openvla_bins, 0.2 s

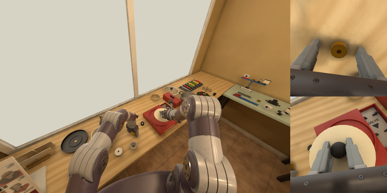R 146 127 789, -25 4 97, 94 -20 26, 31. L -106 326 856, 0 78 63, 84 34 -42, 74. Base. Camera 812, 0 -77 -63

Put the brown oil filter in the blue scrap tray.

128 128 128 128 128 128 0 123 107 113 128 125 126 202 128 128 128
